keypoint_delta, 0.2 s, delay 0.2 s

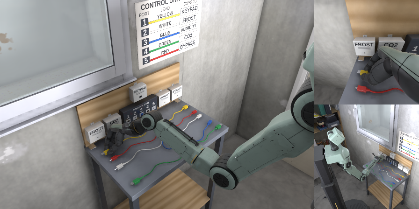R -224 816 818, -50 79 -36, -55 3 83, 2, tips 20 40 148, 21 70 150, 8 53 80, -13 49 71. Base. Camera 834, -1 58 82, 100 1 0

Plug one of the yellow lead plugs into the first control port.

R517447481478501530490500526t500513496i502488496m500501496r500501497 B500500500
